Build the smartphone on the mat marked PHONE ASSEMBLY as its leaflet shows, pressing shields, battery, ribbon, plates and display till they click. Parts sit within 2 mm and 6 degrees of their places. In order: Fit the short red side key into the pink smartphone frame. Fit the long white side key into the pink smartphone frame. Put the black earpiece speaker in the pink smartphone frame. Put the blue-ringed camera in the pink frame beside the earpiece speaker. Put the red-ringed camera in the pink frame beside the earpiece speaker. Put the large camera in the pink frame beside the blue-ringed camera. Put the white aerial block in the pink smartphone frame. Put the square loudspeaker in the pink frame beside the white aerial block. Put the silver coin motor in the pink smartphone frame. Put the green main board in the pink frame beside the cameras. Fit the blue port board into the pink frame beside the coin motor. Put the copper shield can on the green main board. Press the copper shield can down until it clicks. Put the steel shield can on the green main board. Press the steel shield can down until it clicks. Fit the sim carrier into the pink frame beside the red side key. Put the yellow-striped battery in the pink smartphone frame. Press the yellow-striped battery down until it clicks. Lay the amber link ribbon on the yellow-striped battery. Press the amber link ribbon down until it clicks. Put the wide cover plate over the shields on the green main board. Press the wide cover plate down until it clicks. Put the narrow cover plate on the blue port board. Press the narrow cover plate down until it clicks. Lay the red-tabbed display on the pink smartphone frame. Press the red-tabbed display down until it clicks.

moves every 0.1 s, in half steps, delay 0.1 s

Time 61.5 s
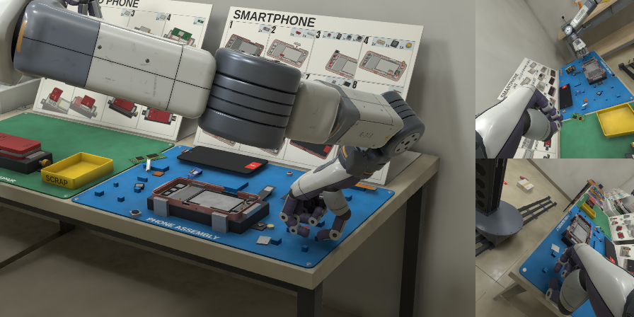C521 R532636518500600500410500543003t518533607i519560607m506543574r490540566l478539559e507560455 L430581622517598489407520530000t514461623i521452625m504451624r488449622l472447610e344556583

R497484530502476505500
R496486550502464508500t500498500
R496494559501456510500i500501500
R496498554502462508500
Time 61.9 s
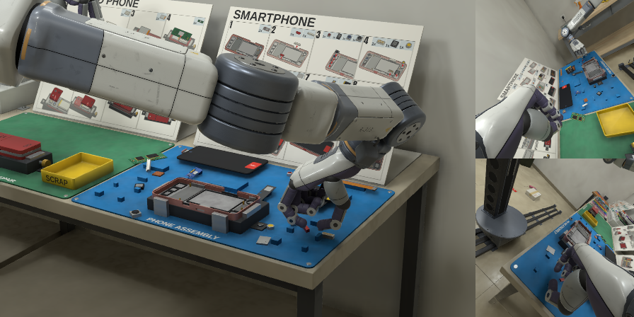C521 R531633526495600501403494524006t518531606i518562608m506543574r490540566l478539559e505567471 L430581622517598489407520530000t514461623i521452625m504451624r488449622l472447610e344556583

R496500541502472505500
R499510520499484502500
R499520506500494500500
R500516500
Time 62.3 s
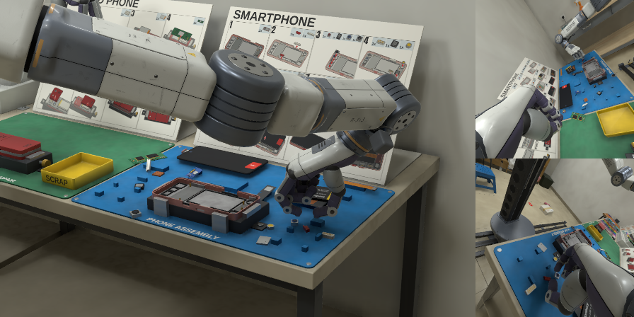C521 R531634533491600500401491506007t518531607i518563608m506543574r490540566l478539559e503569484 L430581622517598489407520530000t514461623i521452625m504451624r488449622l472447610e344556583

hold
hold
hold
R499504497500504500500
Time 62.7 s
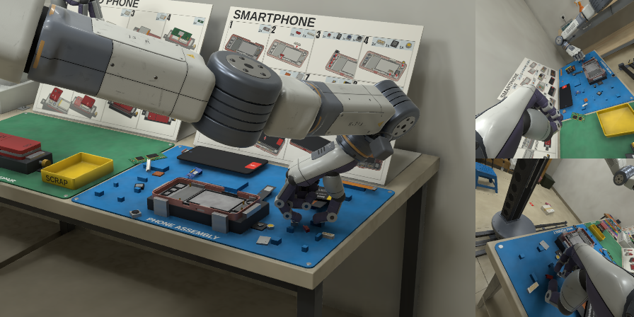C521 R530636533491600501401491506007t518531607i518563608m506543574r490540566l478539559e503569484 L430581622517598489407520530000t514461623i521452625m504451624r488449622l472447610e344556583

R499510497500508500500
R501512498
R500510500500502500500
R499508502
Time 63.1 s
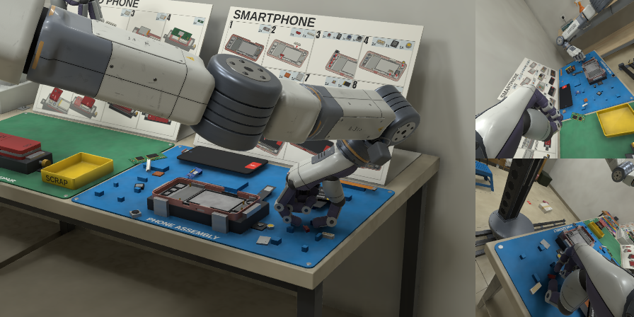C521 R530638533491600501401491510007t518531607i518563608m506543574r490540566l478539559e503570483 L430581622517598489407520530000t514461623i521452625m504451624r488449622l472447610e344556583

hold
R500502500
Rt500505500i501495500
hold
Ri500495500
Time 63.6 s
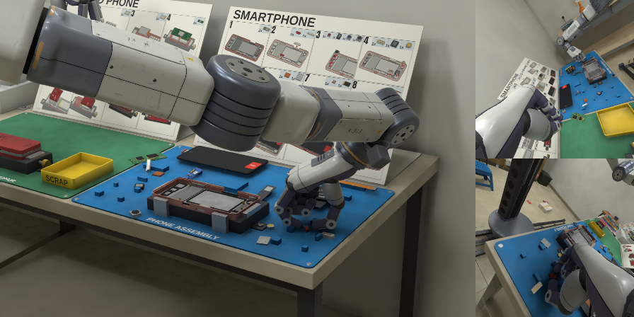C521 R530638533491600501401491510003t518534607i518560608m506543574r490540566l478539559e502570484 L430581622517598489407520530000t514461623i521452625m504451624r488449622l472447610e344556583

Rt500502500i500495500
Ri500495500
Rt500501500i501494500
Rt500502500i501496499
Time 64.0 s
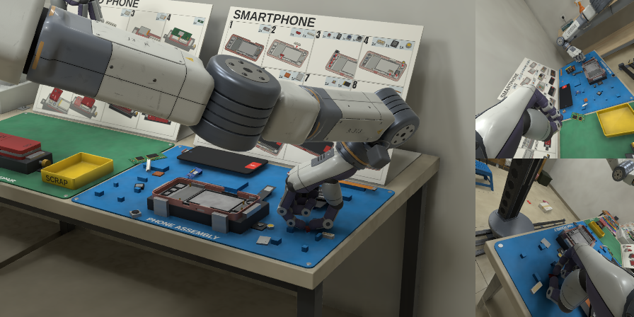C521 R530638533491600501401491510000t518537607i519554609m506543574r490540566l478539559e502570484 L430581622517598489407520530000t514461623i521452625m504451624r488449622l472447610e344556583

Rt500499499i500498498
Rt500502498i500496497m500500498r500500498l501500498
Ri501496497m500500497r500500497
Rt501505498m500500497r500500497l501501497
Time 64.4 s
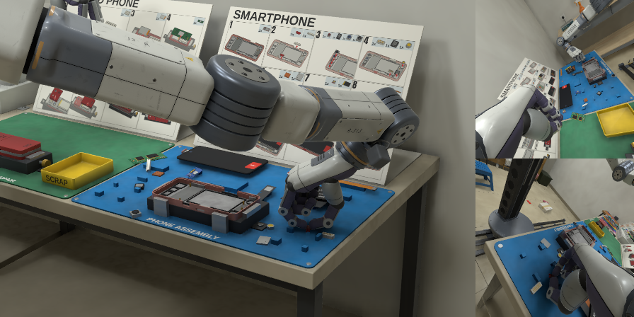C521 R530638533491600501401491510000t518536606i519553608m506543573r490540565l479539558e502570484 L430581622517598489407520530000t514461623i521452625m504451624r488449622l472447610e344556583

Rm500500497r500500497
Rm500500497r500500497l500500498
Rt500504498m500500497r500500497l500500498
Rm500500497r500500497l500500498
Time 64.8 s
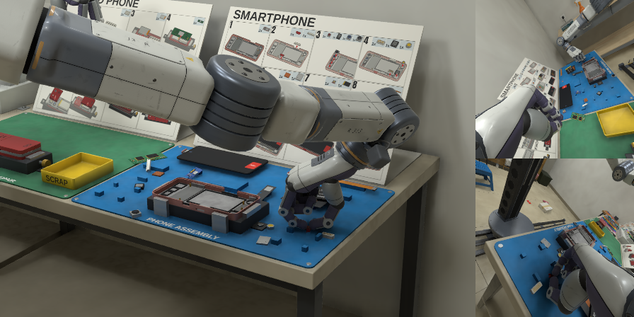C521 R530638533491600501401491510000t518536606i519553608m506543569r490540561l479540555e502570484 L430581622517598489407520530000t514461623i521452625m504451624r488449622l472447610e344556583

hold
R500494500m500500497r500501498l500501498
R498484499500502500500
R493472501500510500500
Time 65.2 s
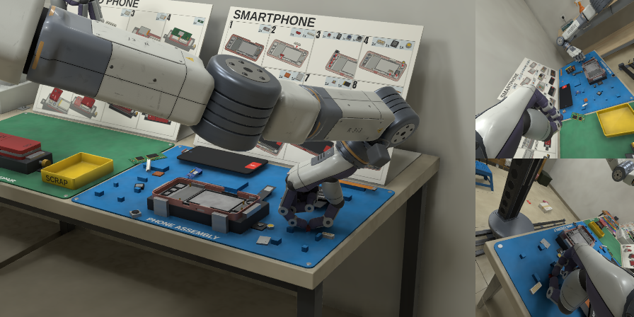C521 R530636533491600501401491511000t518536606i519553608m506543565r490541558l478541553e503570482 L430581622517598489407520530000t514461623i521452625m504451624r488449622l472447610e344556583

R485466503500522500500m500501499r499502499
R472468505499536502500e516482424
R462474507498548504500
R458480507497552505500
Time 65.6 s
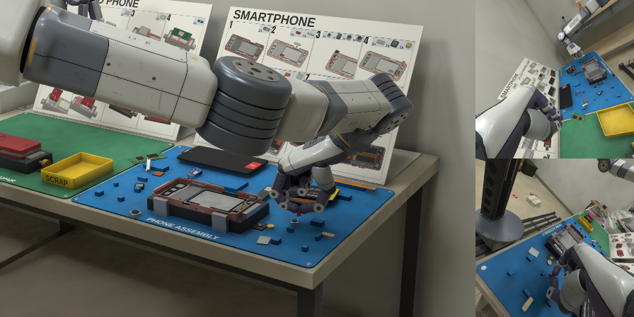C521 R525630534491600502406491534000t518536606i519553608m506544564r490542557l478541552e506566467 L430581622517598489407520530000t514461623i521452625m504451624r488449622l472447610e344556583

R455484508497556505500
R456490510498556504500
R456492510498556504500
R456492510497556505500
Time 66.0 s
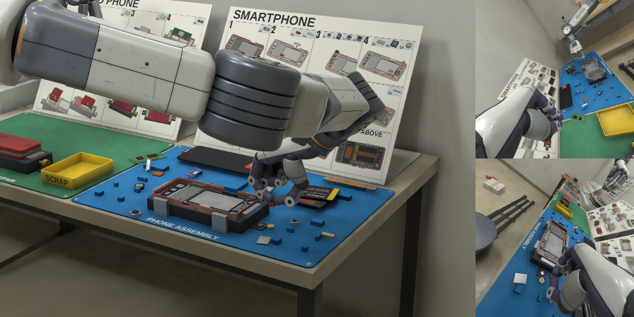C521 R515628536490599503428490568000t517536606i519553608m506544564r490542557l478541552e507558451 L430581622517598489407520530000t514461623i521452625m504451624r488449622l472447610e344556583

R454492509497556505500
R457494509497556505500
R457498509497556505500
R460498508496554503500
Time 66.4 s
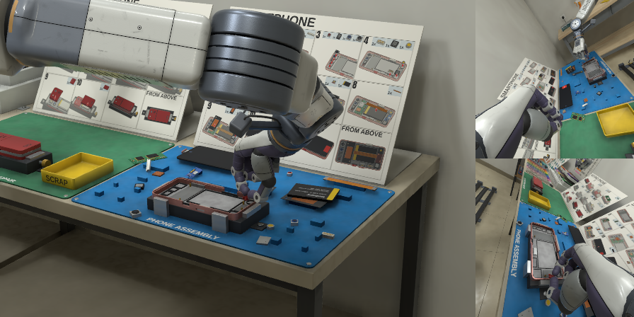C521 R504627538488599505467491594000t517536606i519553608m506544564r490542557l478541552e507545444 L430581622517598489407520530000t514461623i521452625m504451624r488449622l472447610e344556583

R461498509496550503500 Li500499500
R466498509498544504500
R472498505497536505500 Lt501496499
R475500505497532505500
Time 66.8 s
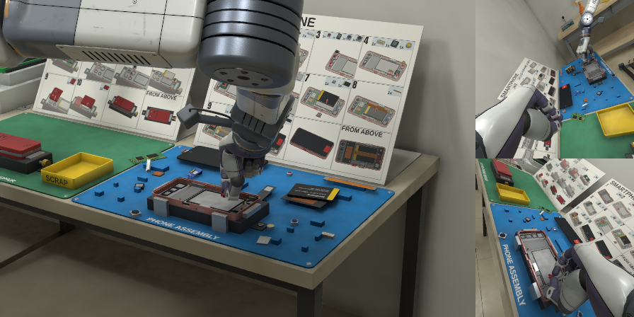C521 R498626540487599506494493600000t517536606i519553608m506544564r490542557l478541552e507539442 L430581622517598489407520530000t514461623i521452625m504451624r488449622l472447610e344556583

R475500505498530504500
R474498506498530504500
R474498506498532504500
R474500506498534504500t501504498
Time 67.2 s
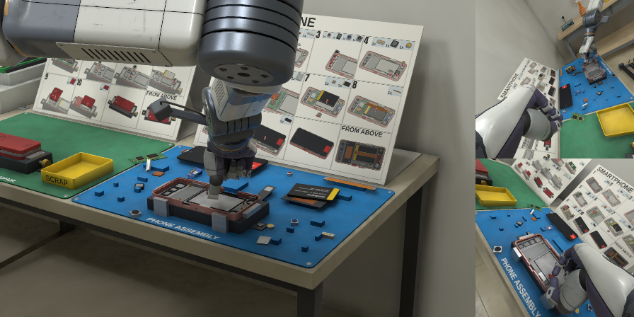C521 R492626541486599507516495599000t517536606i519553608m506544564r490542557l478541552e507539442 L430581622517598489407520530000t514461624i521452625m504451624r488449622l472447610e344556583

R470500509495540504500
R463500510494548506500 Lt501497499
R466498509495546504500
R474498506498536504500
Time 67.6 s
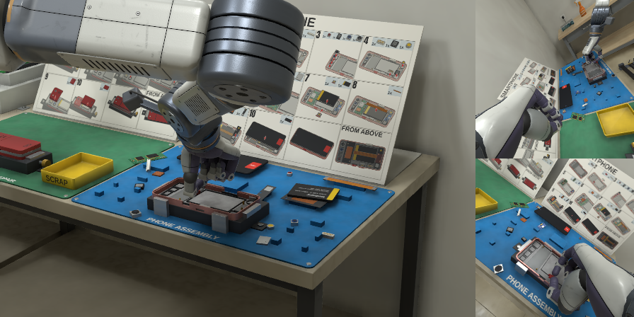C521 R485626542485599509546499589000t518536606i519553608m506544564r490542557l478541552e507547444 L430581622517598489407520530000t514461624i521452625m504451624r488449622l472447610e344556583

R485508503499520502500
R493522501 Li501498500
R500520500
R500510500
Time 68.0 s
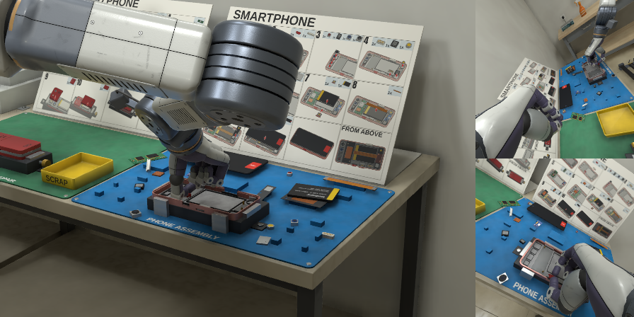C521 R483629543485598510554500584000t518536606i519553608m506544564r490542557l478541552e507552445 L430581622517598489407520530000t514461624i522452625m504451624r488449622l472447610e344556583

Li500498500
hold
R500498500500502500500
R502500501499510506500
R500502500498518512500
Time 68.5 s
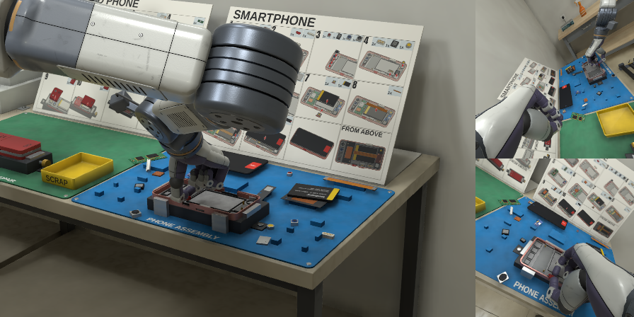C521 R483629543485598510555500583000t518536606i519553608m506544564r490542557l478541552e507552445 L430581622517598489407520530000t514461624i521452625m504451624r488449622l472447610e344556583

R501504498497516510500
R501506498t502505498i500497499
R500504500499502502500
R500504500
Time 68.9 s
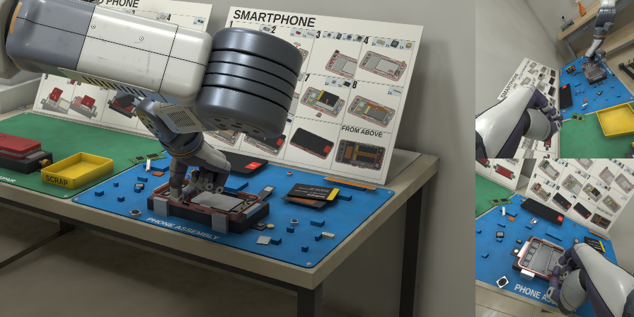C521 R483630543480597510562505578000t519537606i519553609m506544564r490542557l478541552e506554445 L430581622517598489407520530000t514461624i521452625m504451624r488449622l472447610e344556583

hold
hold
hold
R503500499
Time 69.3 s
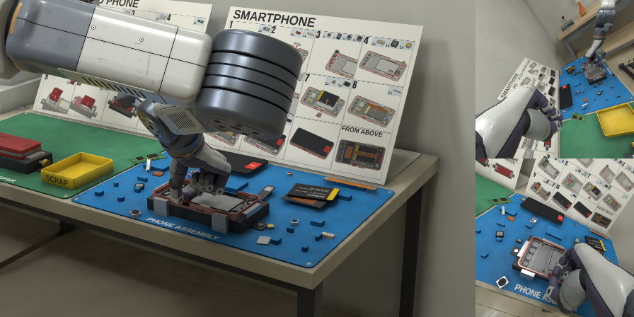C521 R483630543480597510562505578000t519537606i519554609m506544564r490542557l478541552e506554445 L430581622517598489407520530000t514461624i521452625m504451624r488449622l472447610e344556583

Lt500497499
hold
R497502501491500486500e500518513
R496502503481500472500
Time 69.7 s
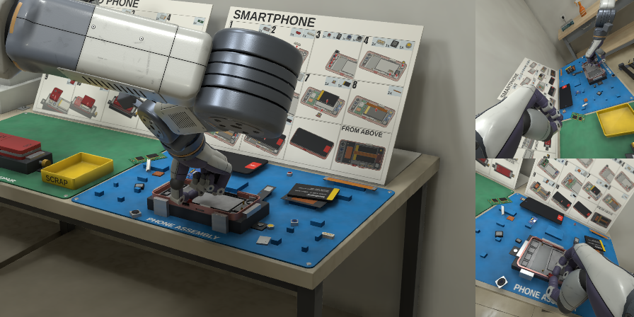C521 R484630543481598509562505578000t519537606i519554609m506544564r490542557l478541552e506555446 L430581622517598489407520530000t514461623i521452625m504451624r488449622l472447610e344556583

R496500503484500475500
R498502499
hold
R497502496t500503498i501495497
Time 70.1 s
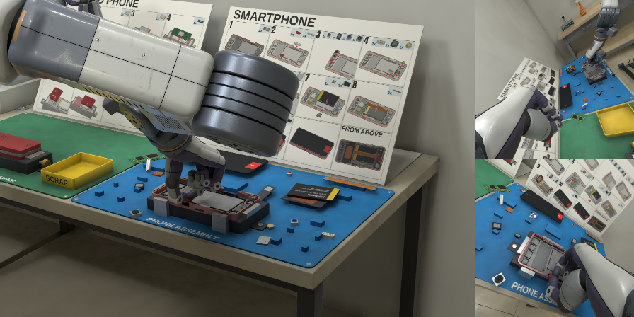C521 R484630543494600501563503578000t519537606i519554609m506544564r490542557l478541552e506560449 L430581622517598489407520530000t514461623i521452625m504451624r488449622l472447610e344556583

hold
hold
R498504499
hold
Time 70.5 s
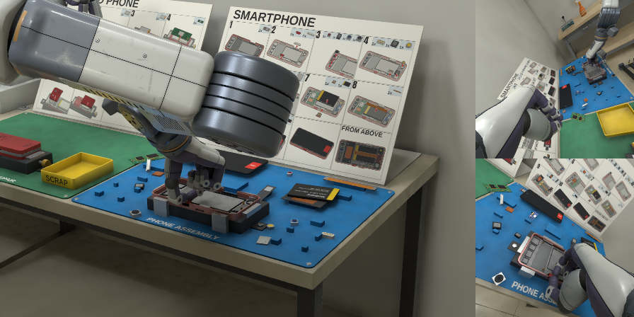C521 R484631542494600501563503578000t519537606i519554609m506544564r490542557l478541552e506560449 L430581622517598489407520530000t514461623i521452625m504451624r488449622l472447610e344556583

R498506499
hold
R498506499
hold
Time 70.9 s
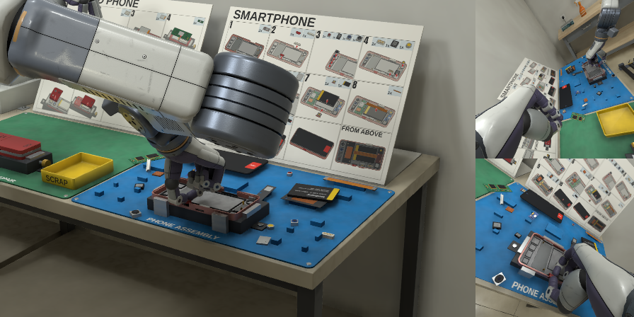C521 R484631543494600501563503578000t519536606i519553608m506544564r490542557l478541552e506561450 L430581622517598489407520530000t514461623i521452625m504451624r488449622l472447610e344556583

hold
R498502499
R500498500
Rt499504498
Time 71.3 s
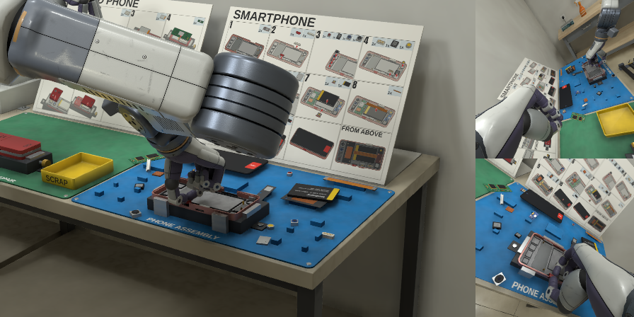C521 R484631543494600501563503578000t519536606i519553608m506544564r490542557l478541552e506561450 L430581622517598489407520530000t514461623i521452625m504451624r488449622l472447610e344556583

R500498500
hold
hold
hold
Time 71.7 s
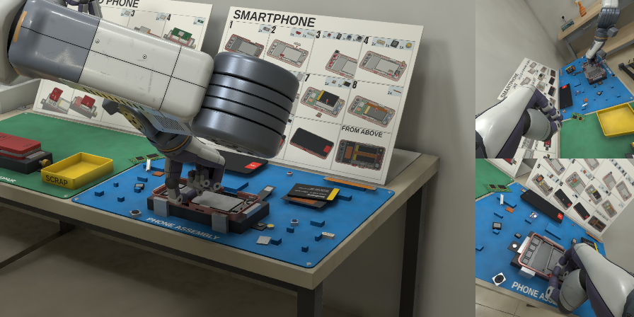C521 R484630543494600500563503578000t519536606i519553608m506544564r490542557l478541552e506561450 L430581622517598489407520530000t514461623i521452625m504451624r488449622l472447610e344556583

R501502498517482511500e503464470 Lt501496499
R504502497533464522500
R501500494531466523500
R500498496517482514500
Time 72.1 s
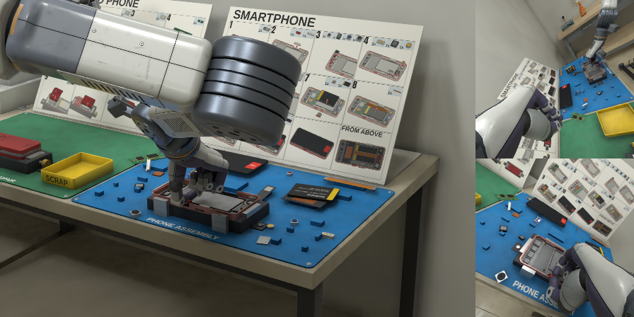C521 R483631543483598513550497587000t518536606i519553608m506544564r490542557l478541552e507549443 L430581622517598489407520530000t514461623i521452625m504451624r488449622l472447610e344556583

R500500500
R498502499502498501500
hold
R501502498
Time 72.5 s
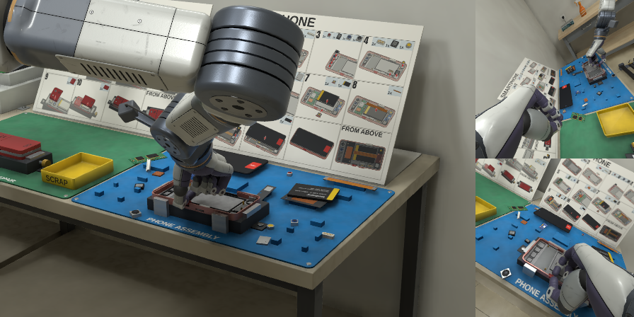C521 R483631543479596517545495589000t518536606i519553609m506544564r490542557l478541552e507548443 L430581622517598489407520529000t514461624i521452625m504451624r488449622l472447610e344556583

R500504500
R500504500
R500504500
hold
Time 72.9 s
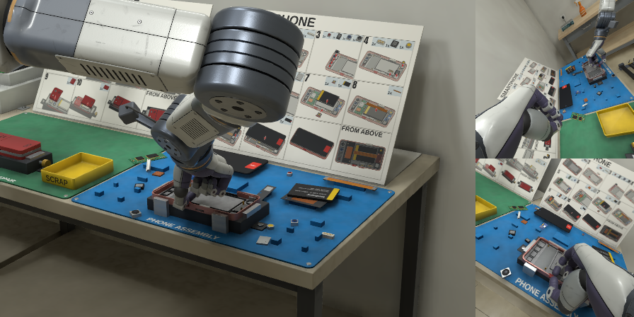C521 R483632543479596517545495589000t518536606i519553609m506544564r490542557l478541552e507548443 L430581622517598489407520530000t514461623i521452625m504451624r488449622l472447610e344556583

hold
hold
Rt500502499i501498499
R500498500t500501500i500499500 Lt501497499
R500494500t500498500i500502500
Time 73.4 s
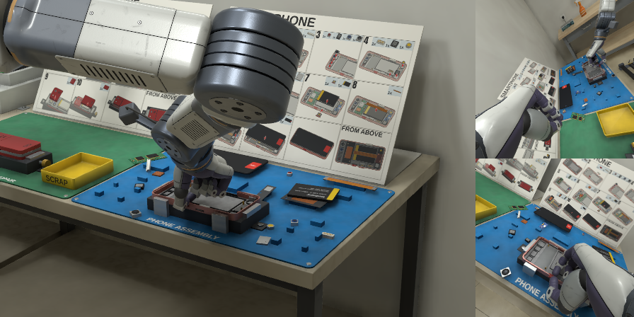C521 R483632543479596517545495589000t518536606i519553609m506544564r490542557l478541552e507548443 L430581622517598489407520530000t514461623i522452625m504451624r488449622l472447610e344556583

R500488500t500495501i499504500
R500484500t500495500i499506500
R500482500t500499500i499506500m500499505r500499504l500500503
R500488500i500504499m500499507l500499503
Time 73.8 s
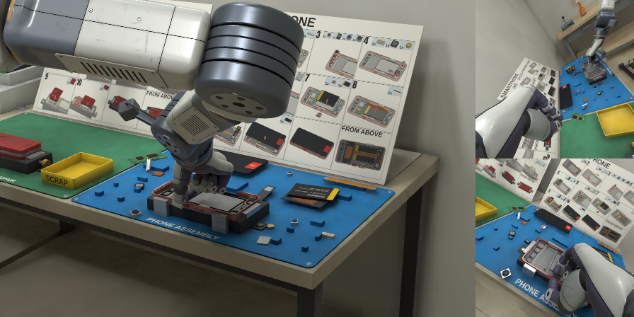C521 R483629542479596517545495589004t518532606i518559609m506544565r490542558l478541553e507546443 L430581622517598489407520530000t514461623i521452625m504451624r488449622l472447610e344556583

Rm500499507
Rm500500505r500500502l500500502
Rr500500502
R499500502500502500500i500499500m500501502r500499505l501499504
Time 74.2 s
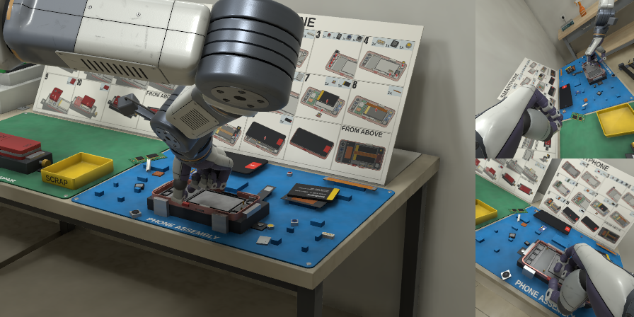C521 R483628542479596517545495589004t518533606i518561608m506543573r490541562l478540556e507545443 L430581622517598489407520530000t514461623i522452625m504451624r488449622l472447610e344556583

R492492514501510498500t499500500r500500502l501500502
R486486531500518496500r500500502
R479488548501530494500r500499501l500500501
R475492559502538492500r500499501
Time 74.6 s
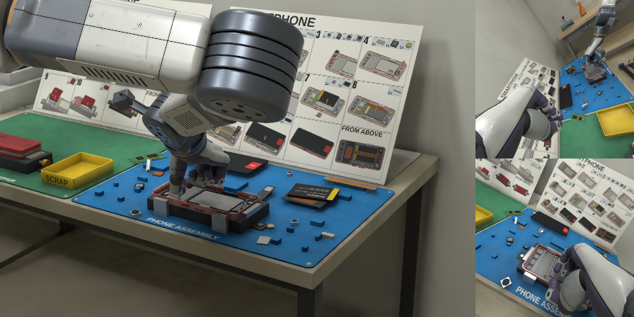C521 R481626549484597520557493582004t517533606i519560608m507544574r490541565l478540559e506556445 L430581622517598489407520530000t514461623i522452625m504451624r488449622l472447610e344556583

R471494566505542491500
R471498566506542492500
R469500565506542492500
R469500565508542493500
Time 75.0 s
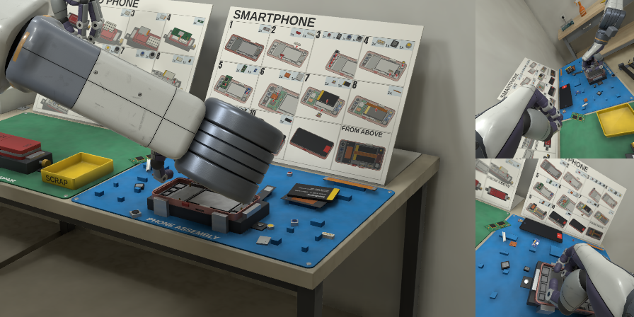C521 R475625563496596527579487560004t517533606i519560608m507544574r490540566l478539560e496584460 L430581622517598489407520530000t514461623i522452625m504451624r488449622l472447610e344556583

R471502566510540494500
R471504566510540494500
R469506565511540497500e428554595
R469506565513540498500e428542591
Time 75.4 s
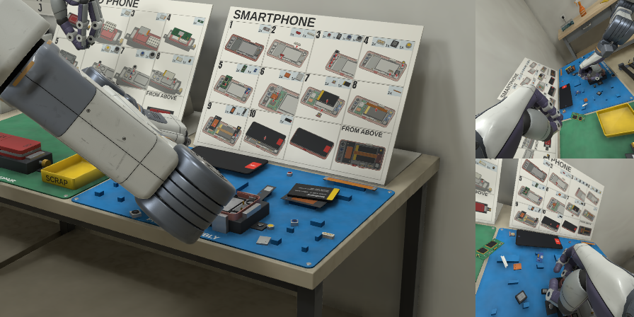C521 R470626576507594533591481537004t517533606i519560608m507544574r490540566l478539560e481600480 L430581622517598489407520530000t514461623i522452625m504451624r488449622l472447610e344556583

R472510564515540497500e427532586
R470512564515540497500
R472518564517538498500
R471524562516536500500
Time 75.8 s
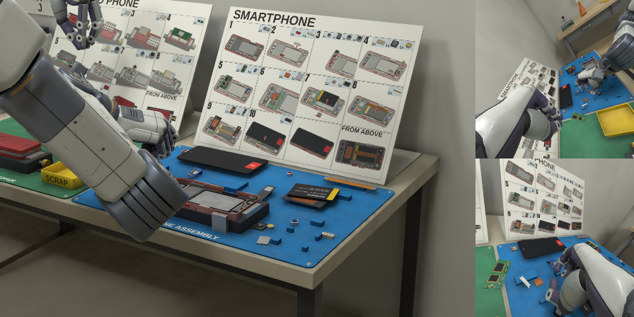C521 R464628590519590539597477506004t517533606i519560608m507544574r490540566l478539560e465606498 L430581622517598489407520530000t514461623i522452625m504451624r488449622l472447610e344556583

R479532543512526499500
R488534526507514499500
R497522510504506500500
R499508502
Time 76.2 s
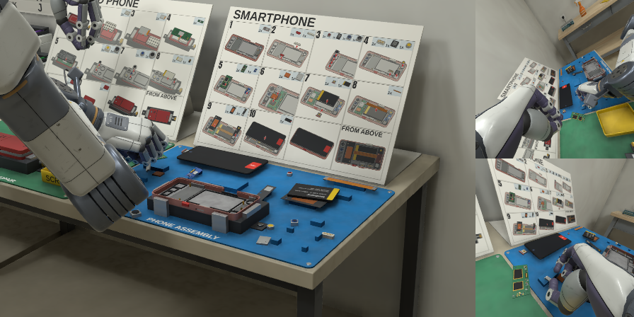C521 R461634598526587542597477488004t517533606i519560608m507544574r490540566l478539560e455607505 L430581622517598489407520530000t514461623i522452625m504451624r488449622l472447610e344556583

hold
hold
R503504499498498504500
R505510498496498507500
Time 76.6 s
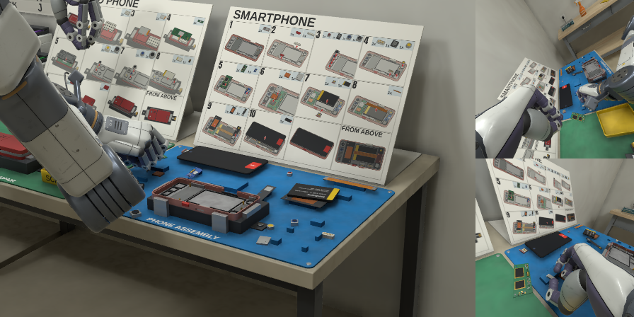C521 R461634598525587542597478488004t517533606i519560608m507544574r490540566l478539560e456607505 L430581622517598489407520530000t514461623i522452625m504451624r488449622l472447610e344556583

R505512498 Li500499500
R504510500
R503508499
R501506498
